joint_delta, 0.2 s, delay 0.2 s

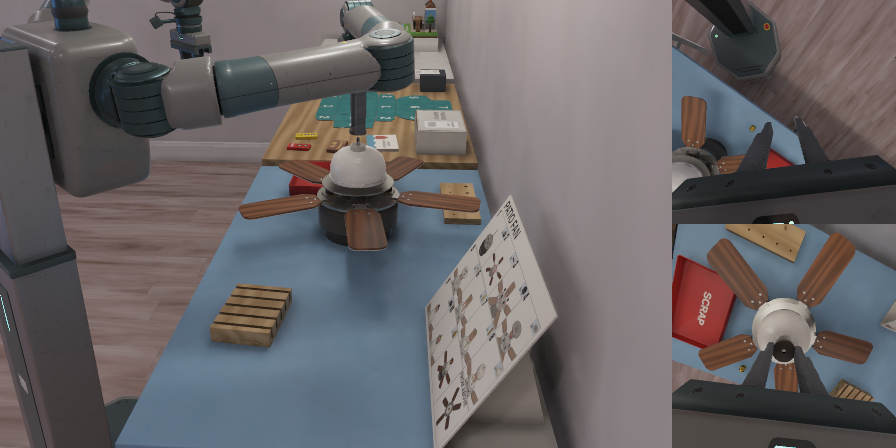R joints 97 32 -89 93 -84 94 93, 643 -162 282, 0 0 -100, -52 -85 0, 38. L joints 125 52 -113 132 -70 81 -107, 439 248 319, -1 1 -100, 1 100 1, 43. Torso joints 714. Base. Camera -435 -1312 771, 59 68 -43, 75 -66 -1

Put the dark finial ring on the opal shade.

R488503494506489488502462 L379369452449376382770506 T499 B500500500
